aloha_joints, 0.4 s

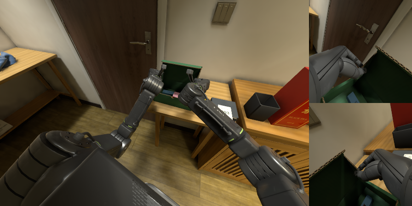R joints 62 -3 -69 80 -12 -82 148, 645 119 165, 75 54 -38, 59 -81 1, 0, tips 15 35 104, 13 46 106, 6 38 53, -8 35 48, -18 35 43. L joints 21 15 -3 117 -20 -74 105, 605 310 163, 91 -17 -38, -19 -98 0, 0, tips 15 -34 104, 13 -47 106, 6 -38 53, -8 -34 48, -18 -35 43. Torso joints 639. Base. Camera 120 44 508, 57 37 -73, 54 -84 0
[0.360, 0.267, -0.059, 2.050, -0.344, -1.294, 1.837, 0.00, 0.015, -0.034, 0.104, 0.013, -0.047, 0.106, 0.006, -0.038, 0.053, -0.008, -0.034, 0.048, -0.018, -0.035, 0.043, 1.086, -0.049, -1.212, 1.394, -0.208, -1.434, 2.584, 0.00, 0.015, 0.035, 0.104, 0.013, 0.046, 0.106, 0.006, 0.038, 0.053, -0.008, 0.035, 0.048, -0.018, 0.035, 0.043, 0.639, 0.000, 0.000, 0.000]

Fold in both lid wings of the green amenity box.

[0.284, 0.270, -0.055, 2.089, -0.326, -1.248, 1.850, 0.00, 0.015, -0.064, 0.088, 0.022, -0.008, 0.082, 0.006, -0.038, 0.053, -0.009, -0.035, 0.047, -0.018, -0.034, 0.044, 0.972, -0.053, -1.155, 1.452, -0.310, -1.421, 2.538, 0.00, 0.015, 0.065, 0.086, 0.022, 0.010, 0.083, 0.006, 0.038, 0.053, -0.009, 0.036, 0.047, -0.018, 0.035, 0.043, 0.638, 0.000, 0.000, 0.000]
